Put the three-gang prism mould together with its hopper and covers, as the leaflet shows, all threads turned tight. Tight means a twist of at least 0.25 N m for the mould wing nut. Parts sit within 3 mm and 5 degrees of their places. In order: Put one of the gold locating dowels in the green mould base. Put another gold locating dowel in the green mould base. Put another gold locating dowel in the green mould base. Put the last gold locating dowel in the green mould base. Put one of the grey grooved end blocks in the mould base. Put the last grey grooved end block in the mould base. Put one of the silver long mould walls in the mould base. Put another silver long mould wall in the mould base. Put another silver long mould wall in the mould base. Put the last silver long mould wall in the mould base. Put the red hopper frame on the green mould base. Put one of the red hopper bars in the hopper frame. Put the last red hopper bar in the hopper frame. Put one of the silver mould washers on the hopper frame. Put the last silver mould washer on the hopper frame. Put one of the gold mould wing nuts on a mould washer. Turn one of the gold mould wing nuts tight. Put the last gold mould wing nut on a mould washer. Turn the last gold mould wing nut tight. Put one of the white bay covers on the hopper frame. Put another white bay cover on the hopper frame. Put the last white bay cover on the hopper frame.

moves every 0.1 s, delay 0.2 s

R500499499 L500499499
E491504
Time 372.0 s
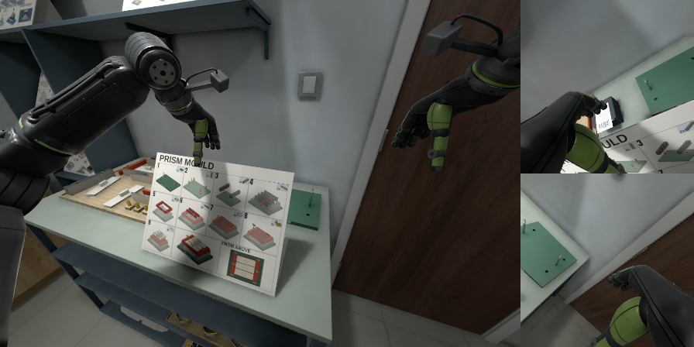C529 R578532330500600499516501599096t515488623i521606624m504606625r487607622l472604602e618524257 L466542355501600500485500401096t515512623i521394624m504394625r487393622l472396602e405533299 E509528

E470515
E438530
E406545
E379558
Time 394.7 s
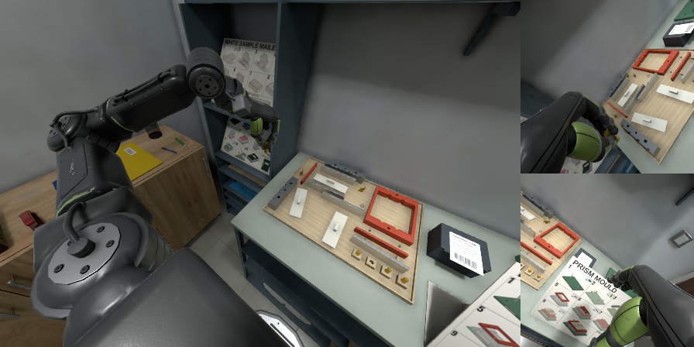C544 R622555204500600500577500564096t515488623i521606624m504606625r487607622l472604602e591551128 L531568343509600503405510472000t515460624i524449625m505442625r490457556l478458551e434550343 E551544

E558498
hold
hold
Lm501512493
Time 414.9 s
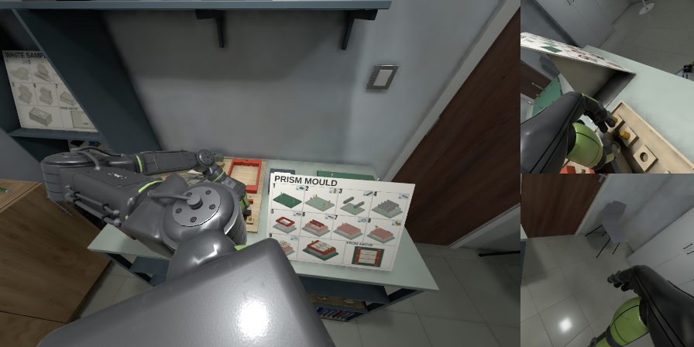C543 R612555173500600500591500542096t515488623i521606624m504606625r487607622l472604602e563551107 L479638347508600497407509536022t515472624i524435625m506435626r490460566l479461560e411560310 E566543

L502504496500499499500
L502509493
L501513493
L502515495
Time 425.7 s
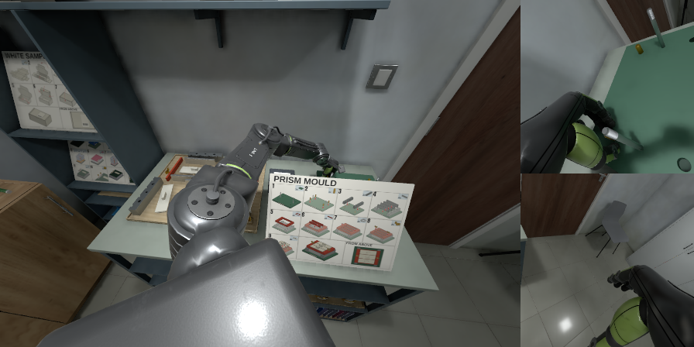C543 R611555173500600500591500542096t515488623i521606624m504606625r487607622l472604602e562552107 L584648403506600505421507439023t515472624i523435625m506435625r490459566l478460559e501570354 E566543

L499499499l500501501e495513498
L499500499e496514497
Le497514496
Le497514496
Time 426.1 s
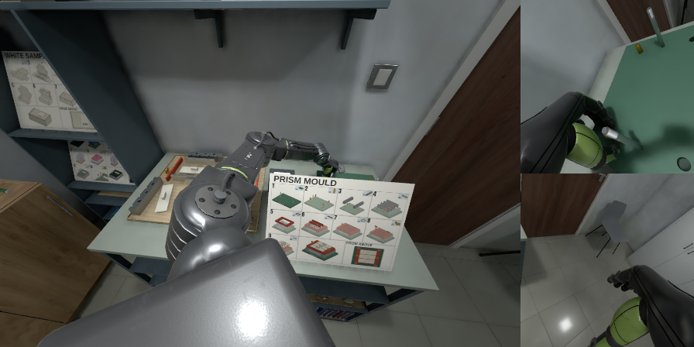C543 R611555173500600500591500542096t515488623i521606624m504606625r487607622l472604602e562552107 L584648403506600505421508440023t515472624i523435625m506435625r490460566l479461560e498576353 E566543

Le498514496
L499499499e498515495
Le499515494
Le500515494
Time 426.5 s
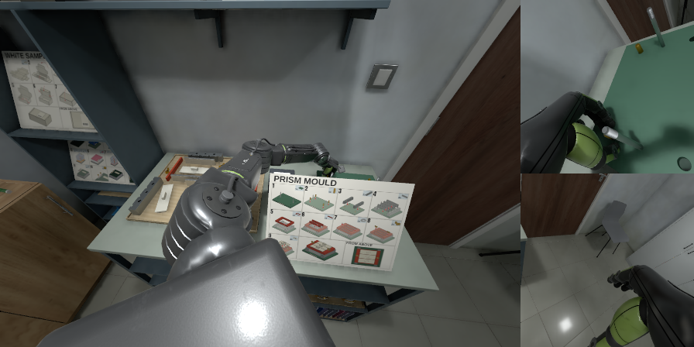C543 R611555173500600500591500542096t515488623i521606624m504606625r487607622l472604602e562551107 L584648403506600505421508440023t515472624i523435625m506435625r490460566l479461560e497582352 E566543

Le501515493
L499500499e502515493
Le503515492
Le504515492
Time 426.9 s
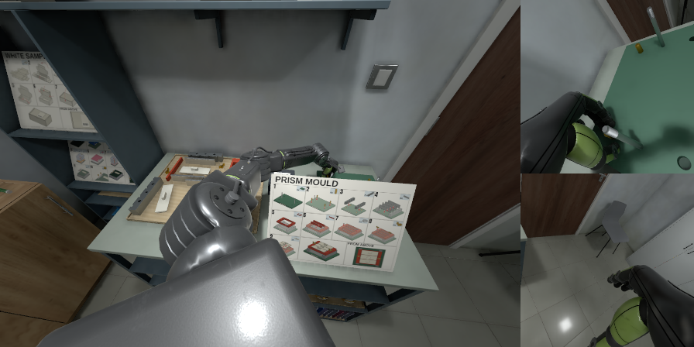C543 R611555173500600500591500542096t515488623i521606624m504606625r487607622l472604602e562552107 L584648403506600505421508440022t515472624i523435625m506435625r490460566l479461560e497588349 E566543

Le504516490
Le506515490
L499500499e506515489
Le507515488
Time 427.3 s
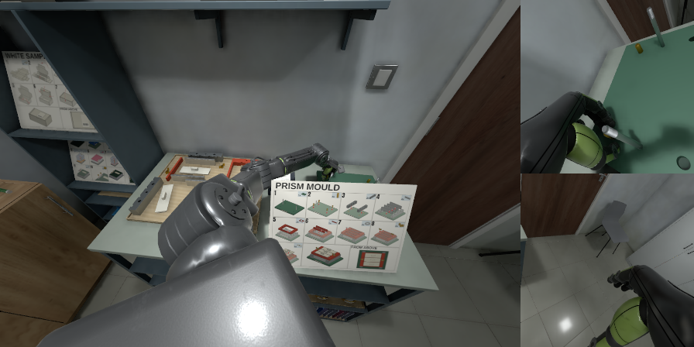C543 R611555173500600500591500542096t515488623i521606624m504606625r487607622l472604602e562552107 L584648403506600505421508440022t515472624i523435625m506435625r490460566l479461560e499595345 E566543

L499497499
L500492499t500500501e503503497
L500484500500500500500
L500479500
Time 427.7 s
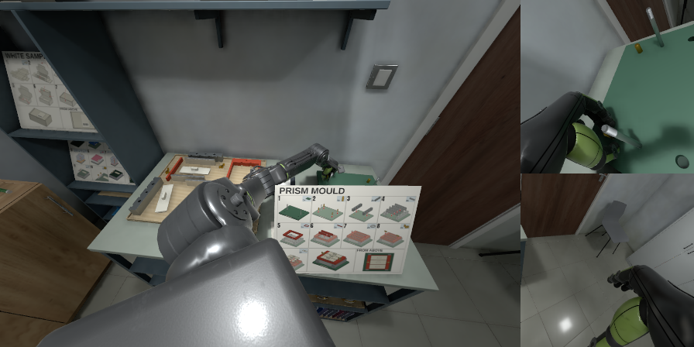C543 R611555173500600500591500542096t515488623i521606624m504606625r487607622l472604602e562552107 L584647403506600506421508440022t515472624i523435625m506435625r490460566l479461560e500599341 E566543

L495471498
L487463495
L476461491500499500500
L465465486t500500499
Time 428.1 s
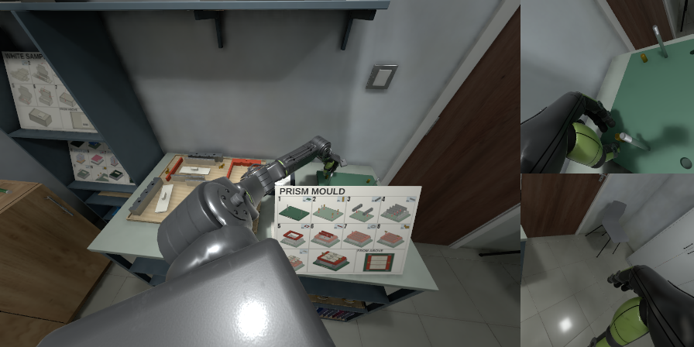C543 R611555173500600500591500542096t515488623i521606624m504606625r487607622l472604602e562552107 L581635402506600506421508440022t515471625i523435625m506435625r490460566l479461560e496597344 E566543

L458469483
L457470482499500500500
L457470481
L457470481499500500500
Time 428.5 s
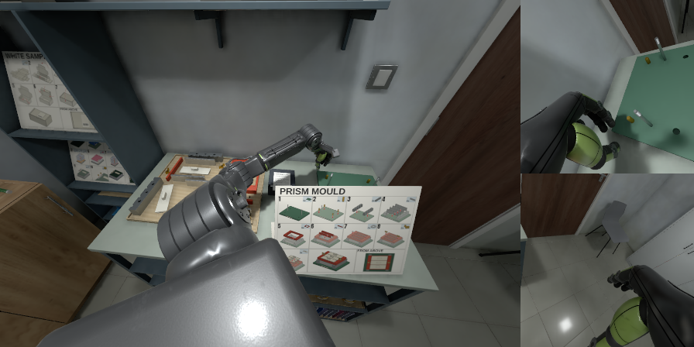C543 R611555173500600500591500542096t515488623i521606624m504606625r487607622l472604602e562552107 L565621395506600506421508439022t515471624i523435625m506435625r490460566l479461560e476594346 E566543

L457471481
L457472481499499500500
L456475480e467504485
L454478480e474515480
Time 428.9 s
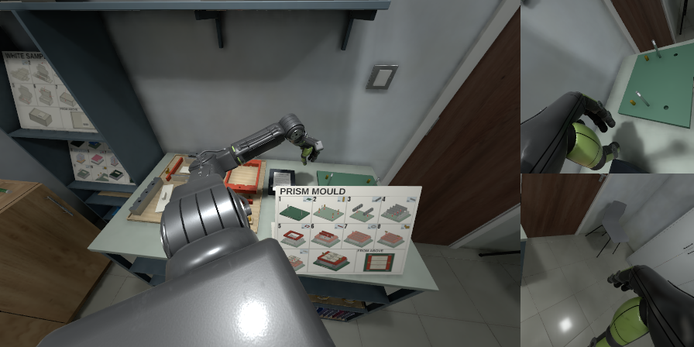C543 R611555173500600500591500542096t515488623i521606624m504606625r487607622l472604602e562552107 L544607385507600506422509438022t515471624i523435625m506435625r490460566l479461560e456588345 E566543

L452483480
L451488479
L450493478
L450498478499499501500
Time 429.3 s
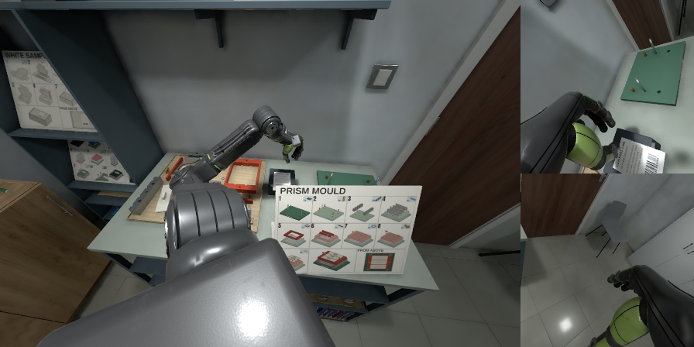C543 R611555173500600500591500542096t515488623i521606624m504606625r487607622l472604602e562551107 L526601377507600506422509438022t515471624i523435625m506435625r490460566l479461560e446596334 E566543

L450503478
L451508479
L452514479
L453519479498500500500
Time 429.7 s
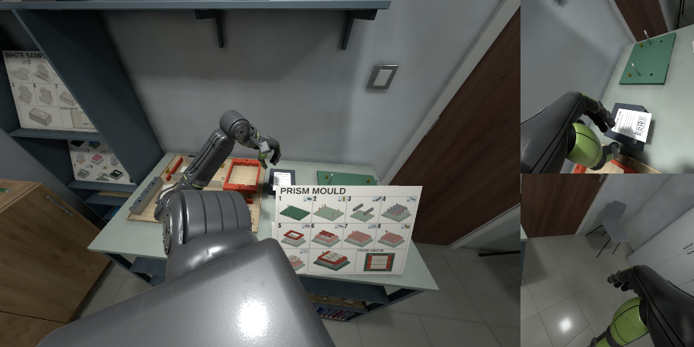C543 R611555173500600500591500542096t515488623i521606624m504606625r487607622l472604602e563551107 L505602368506600506422509438022t515471624i523435625m506435625r490460566l479461560e438606317 E566543

L454522480
L455525480
L457526481
L457527481
